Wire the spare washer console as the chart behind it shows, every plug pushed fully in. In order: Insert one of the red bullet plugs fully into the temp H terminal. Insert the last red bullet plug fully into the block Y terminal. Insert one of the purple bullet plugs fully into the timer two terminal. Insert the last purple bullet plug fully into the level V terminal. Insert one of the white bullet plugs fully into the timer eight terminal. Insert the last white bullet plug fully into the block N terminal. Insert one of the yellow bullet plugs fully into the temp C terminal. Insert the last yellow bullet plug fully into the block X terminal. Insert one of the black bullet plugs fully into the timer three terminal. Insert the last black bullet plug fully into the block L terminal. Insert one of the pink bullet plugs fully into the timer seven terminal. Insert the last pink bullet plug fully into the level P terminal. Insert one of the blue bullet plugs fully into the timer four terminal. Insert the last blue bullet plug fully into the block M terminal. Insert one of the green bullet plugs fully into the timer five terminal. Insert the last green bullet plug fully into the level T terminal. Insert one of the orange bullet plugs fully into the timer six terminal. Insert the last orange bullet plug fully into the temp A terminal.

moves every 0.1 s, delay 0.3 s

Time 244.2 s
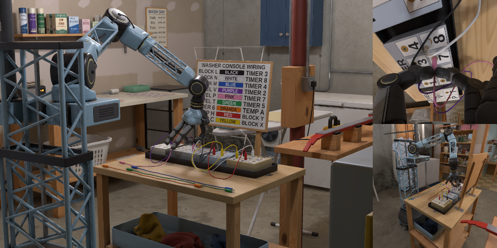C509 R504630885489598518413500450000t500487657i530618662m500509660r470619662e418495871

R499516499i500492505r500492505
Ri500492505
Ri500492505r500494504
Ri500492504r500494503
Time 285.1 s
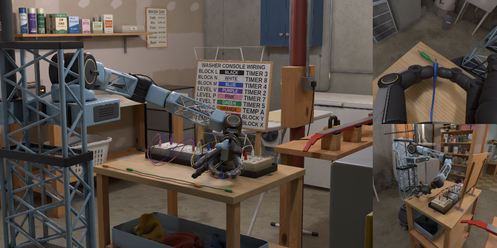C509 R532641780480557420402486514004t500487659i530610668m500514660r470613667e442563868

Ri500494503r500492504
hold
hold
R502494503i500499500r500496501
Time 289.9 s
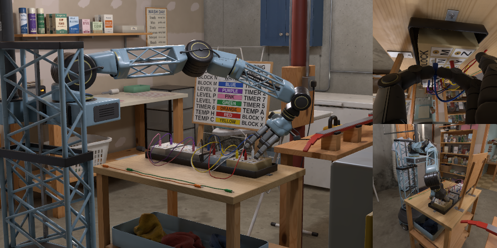C509 R579627841449580530442494418004t500487659i530593677m500514660r470593677e507529811

R501512499
R501507499
R500504500
R499503500
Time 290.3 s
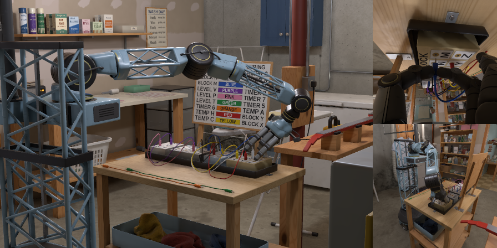C509 R579630841448580529443492418004t500487659i530594676m500514660r470595676e508532810

R499504500
R500503500
R500504500
R500504500499500501500
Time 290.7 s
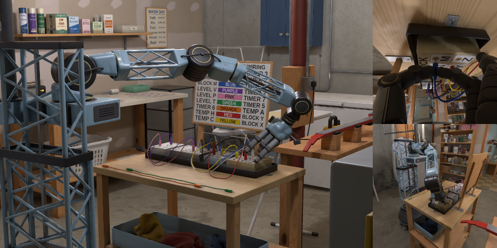C509 R579632841448580529442493419004t500487659i530594676m500514660r470595676e508534810

R500505500t500512491i500501500m500481488
R500506499498500501500t500514490m500478486
R500507499t500516489m500474483
R499507500t500518487m500471480
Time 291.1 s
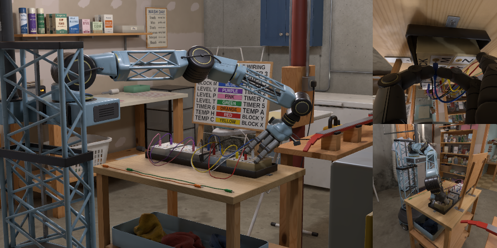C509 R579633841447580529443492419004t500487659i530594676m500514660r470595676e509535809

Rt500520485m500469476
Rt500522483m500466473
hold
hold
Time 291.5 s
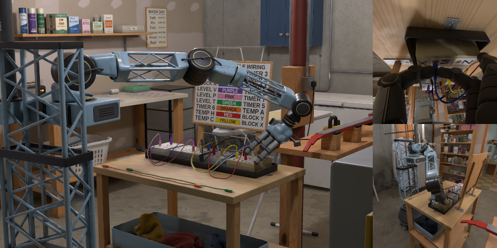C509 R580634841447580528443490419004t500487659i530596676m500514660r470595676e509538808

R499504500t500512492m500481488
R499503500499500499500t500500499i500500501m500499500
R499502500497500494500t500499500i500501500m500501500
R499500500495500487500i500499500
R497492501494499482500t500498500i500499500
R496486501492499480500m500502500
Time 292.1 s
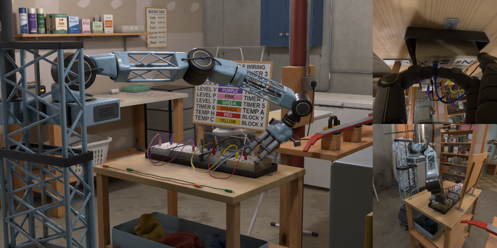C509 R580634841447581527443490419004t500487658i530597676m500514660r470595676e509537809

R494483501491499479500t500495500m500504500
R492484500491499480500t500501500i500521487m500499500r500521488
R493488500493499486500t500505500i500528481m500495500r500530480
R497495500496499493500m500495500r500526482
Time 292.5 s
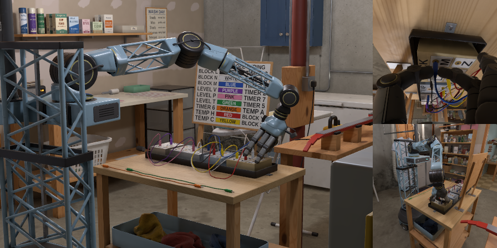C509 R579632841467593519442496419007t500485659i530596676m500516660r470595676e499521824

R500501499t500505499i500513490m500495500
R500502499t500505499m500495500
R499501500m500495500
Rt500499499m500494499
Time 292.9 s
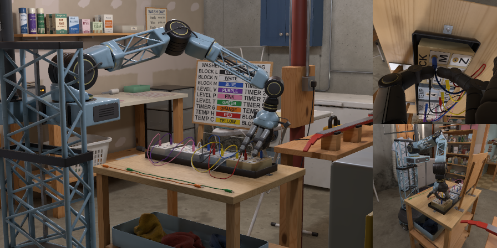C509 R577628841483598512442500418002t500487659i530620661m500513660r470620661e486509837

R500502500t500502498m500495497
R500503500t500511492i500496504m500481488r500495504
R500505500t500520487i500493506m500471478r500493506
R500507500t500523483i500493506m500466472r500493506
